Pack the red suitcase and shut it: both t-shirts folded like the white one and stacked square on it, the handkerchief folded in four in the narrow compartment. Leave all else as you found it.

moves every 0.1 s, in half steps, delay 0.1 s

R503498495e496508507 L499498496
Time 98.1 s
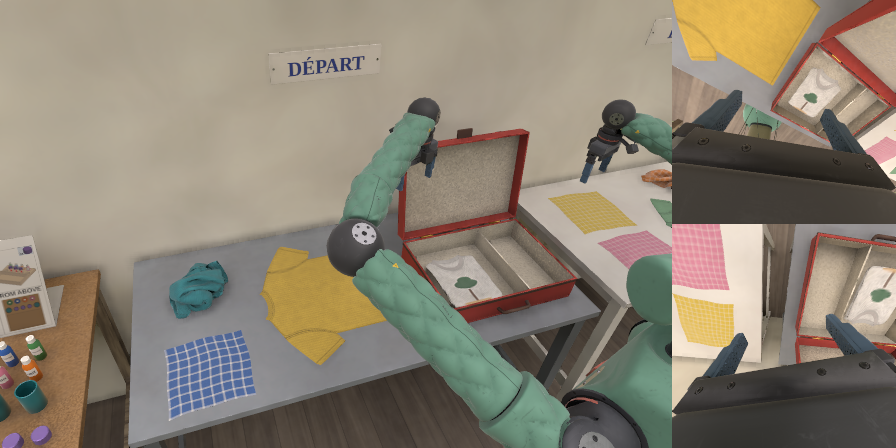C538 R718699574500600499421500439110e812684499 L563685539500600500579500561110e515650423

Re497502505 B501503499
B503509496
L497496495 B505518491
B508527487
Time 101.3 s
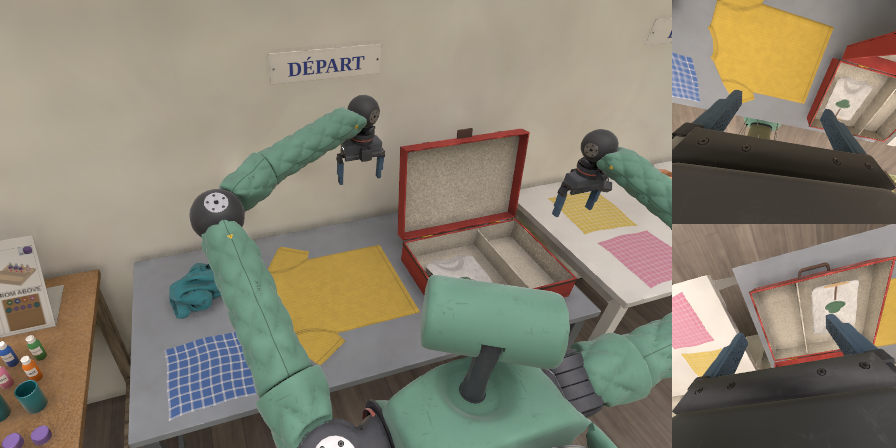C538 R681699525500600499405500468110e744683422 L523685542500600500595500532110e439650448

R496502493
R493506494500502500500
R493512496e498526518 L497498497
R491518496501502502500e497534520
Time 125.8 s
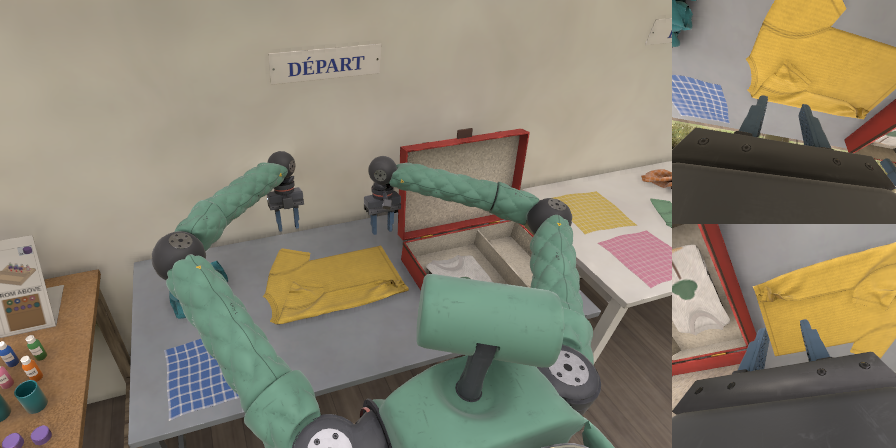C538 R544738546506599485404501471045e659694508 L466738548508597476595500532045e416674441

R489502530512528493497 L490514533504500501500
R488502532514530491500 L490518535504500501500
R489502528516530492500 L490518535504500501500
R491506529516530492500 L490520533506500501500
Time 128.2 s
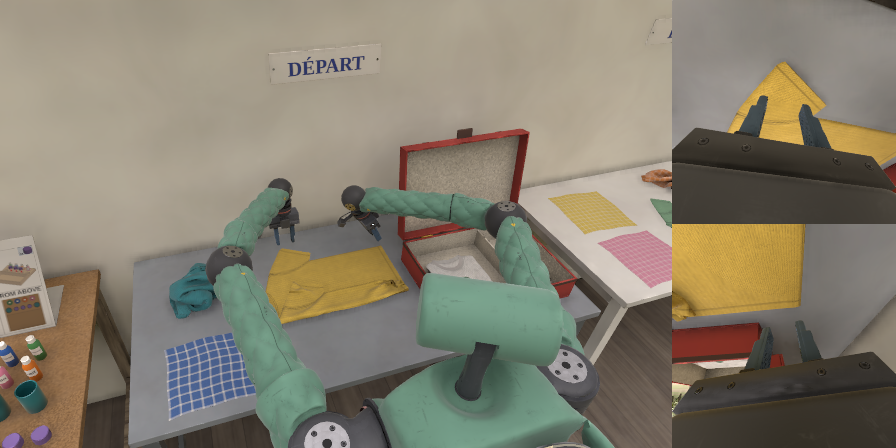C538 R546776584543589514460505591030e631701514 L459780579504599488595500532045e438700460

R525542514508514500500 L499520496
R511522505 L499508496
R502502500502502500500 L499500496
hold
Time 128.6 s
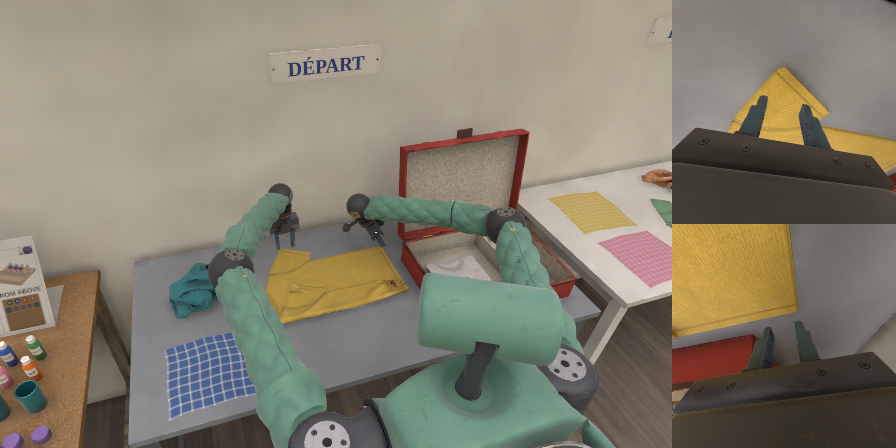C538 R550784587544589515468500595030e633706514 L459785579504599488595500532045e439703460

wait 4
R499496498
hold
hold
R498516500 L501516496
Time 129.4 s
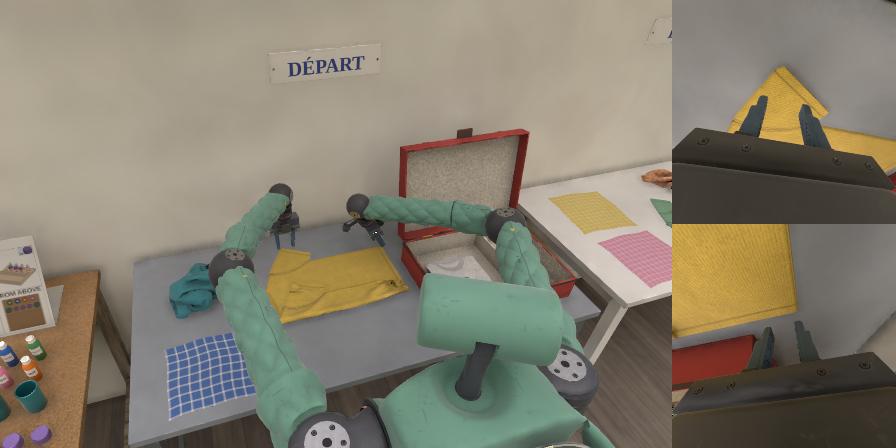C538 R550784587544588515468500595030e632706514 L459785579504599488595500532045e439704460

R496536501 L503536497
R496542499 L502542499
R497532497 L500534498
R500518498 L499520496
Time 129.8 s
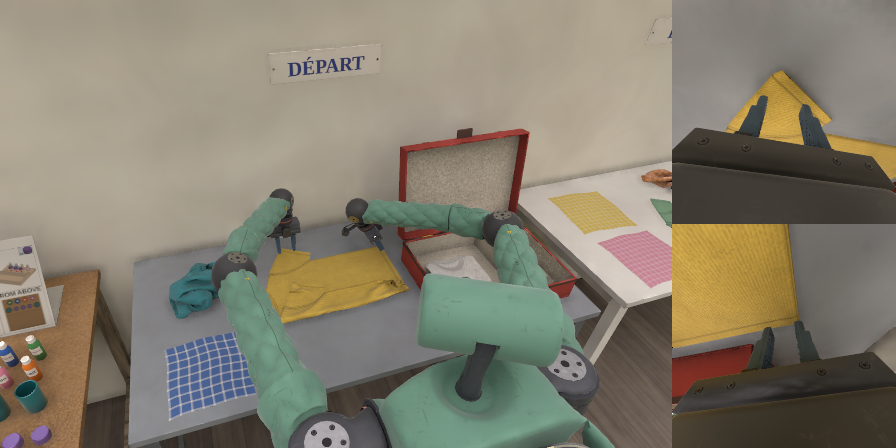C538 R549791587544588515468500595030e631710514 L459791579504599488595500532045e441707461

R501512496 L498512493
hold
R500504498500500498493 L499502496500500500490
R500504498 L500502498500500502490
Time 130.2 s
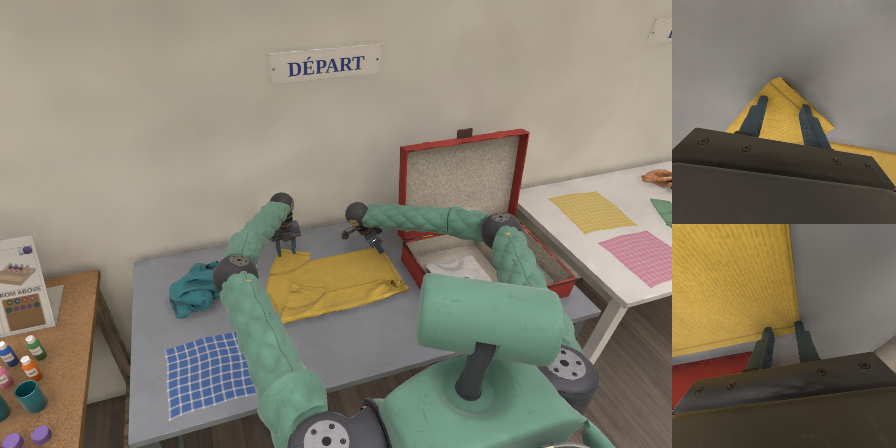C538 R549793587544588515468500595030e630711514 L459794579504599488595500532045e441709461

R501504496500500500490 L500502498500500502490
R501504494 L500502498500500500492
R501504494500500500492 L502500499500500500490
R501504494 L501500496500500500493
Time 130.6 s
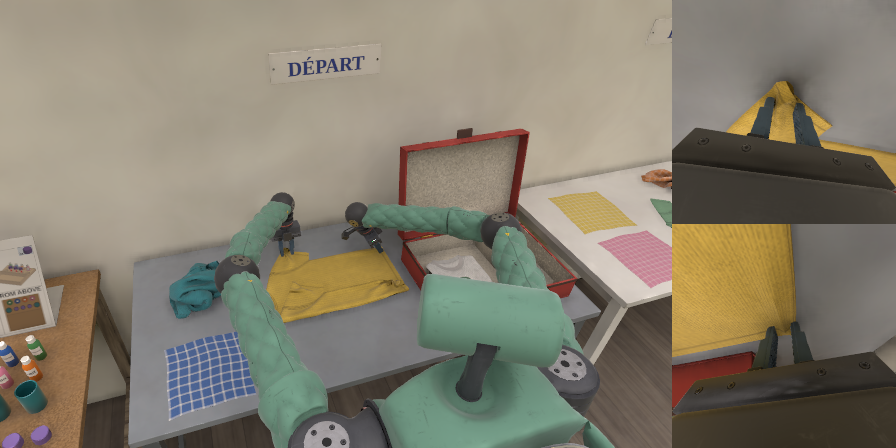C538 R549794587544588515468500595020e630711514 L460794579504599488595500532027e442710462

R501504494500500500497 L501502496500500500490
hold
R501504494500500500497 L501500496500500500492
R502504492 L503500497500500500492
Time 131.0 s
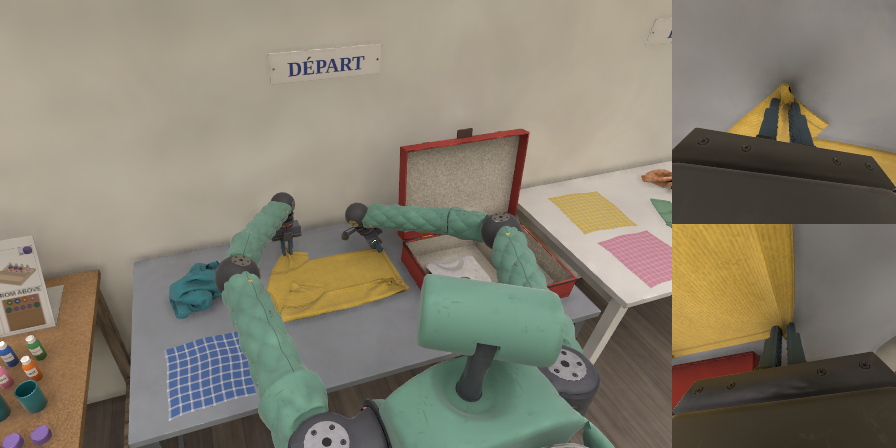C538 R550794587545588515468500595009e630711514 L460794579504599488595500532015e442710462

R504504493
R504504493 L503502497500500502495
hold
hold
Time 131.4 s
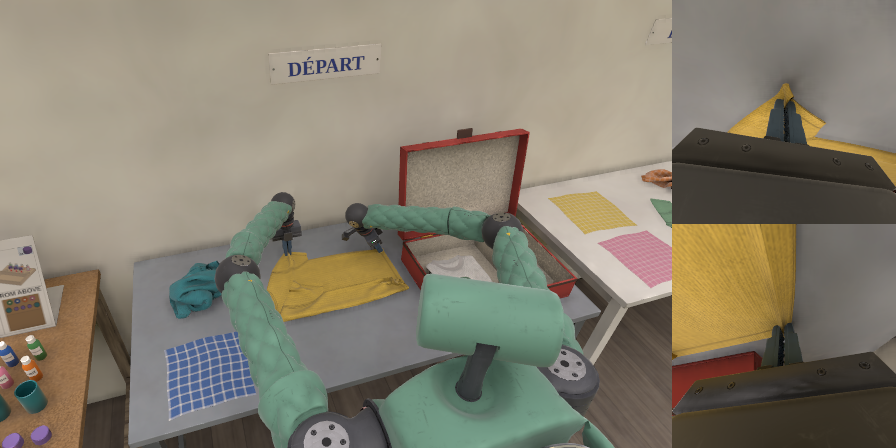C538 R550794586545588515468500595004e631711514 L460794579504599488595500532004e442710462

L501500496
R501504494
hold
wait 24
R501492496501498502500 L502474492508500502500
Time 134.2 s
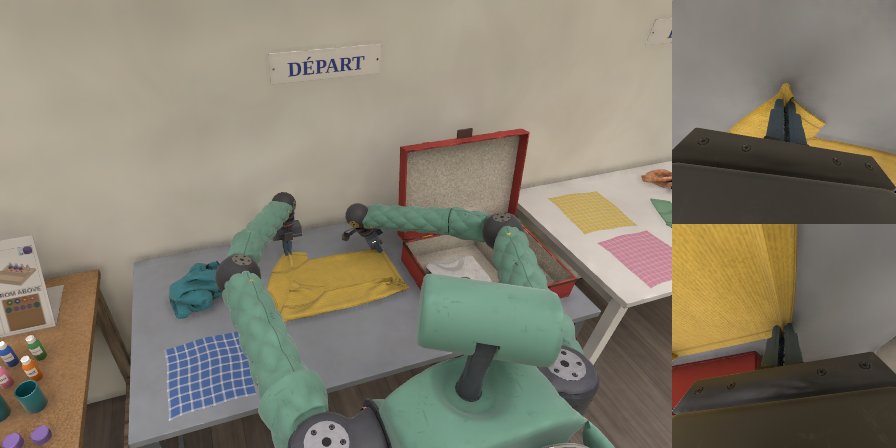C538 R550794586545588515468500595004e631711514 L460794579503599488595501532004e442709462

R501480496505498503500 L501446486516500504500
R500472492507498504500 L501432478519500505500
R501470488507498504500 L505436472519500505500
R503474488507498504500 L507442469517500506500e469456476
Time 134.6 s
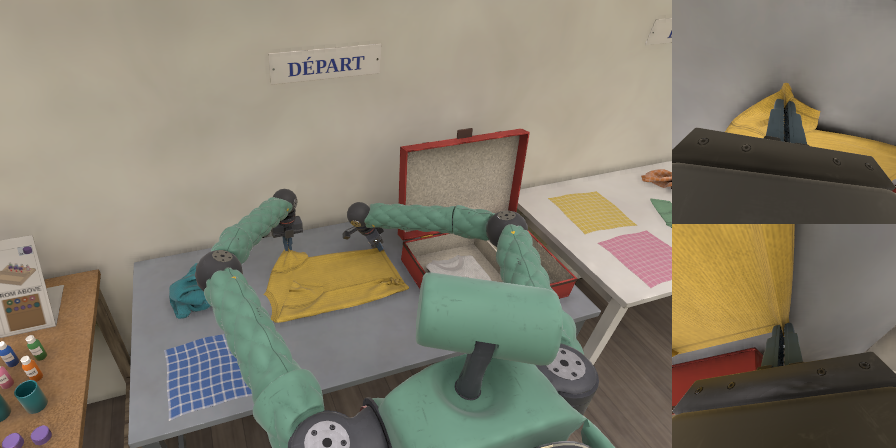C538 R550790585542589519467495594004e634709514 L461785577500600499595500532004e432701457

R503480488507498504500 L511448464517500506500
R503482486507498504500 L514450458517500506500
R506480485507498504500 L514454452518500504500
R504482482507498504500 L515458444518500504500
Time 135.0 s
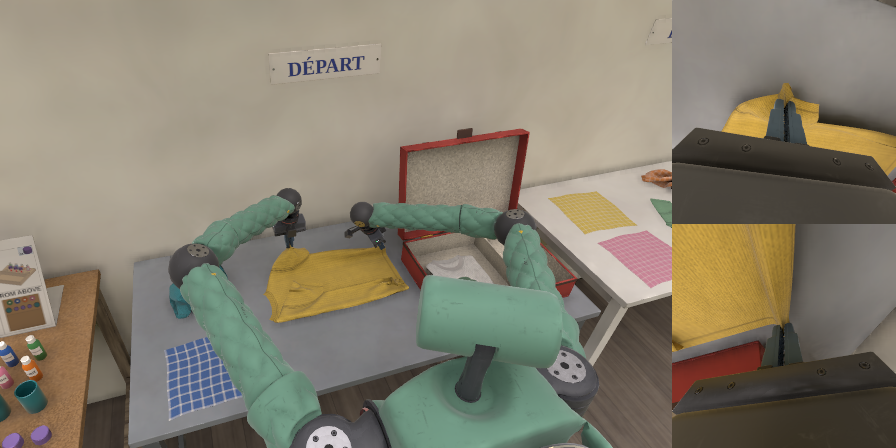C538 R551786583539589525466489593004e639708513 L464774569495599513595500532004e421689448

R505482481507498504500 L516460440517500506500
R505482481507498504500 L519466437517498506500
R507486479507498504500e509496498 L522472433518500504500
R507490479507498504500 L522478433518500504500
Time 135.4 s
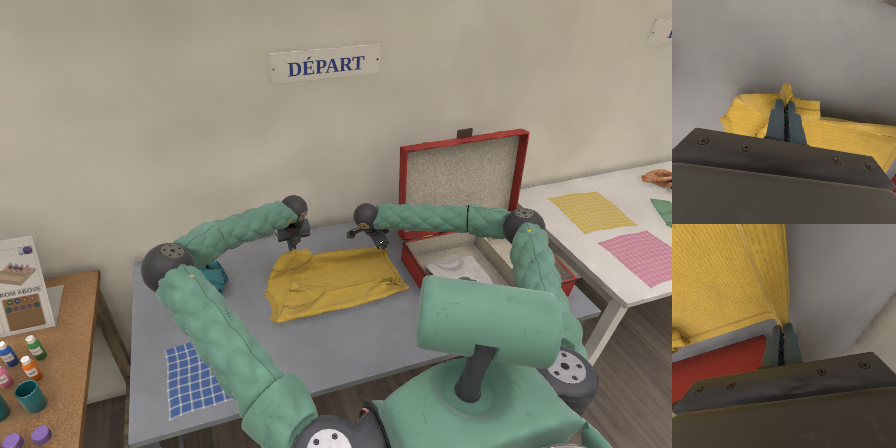C538 R552783578536588531464483592004e646705512 L468766554491596528595500532004e408678435

R507492479507498504500 L521484431517500506500
R507496479505498503500 L521492431517500506500
R506494477505498503500 L523496429517500506500
R507496479508500502500 L521500431515500506500
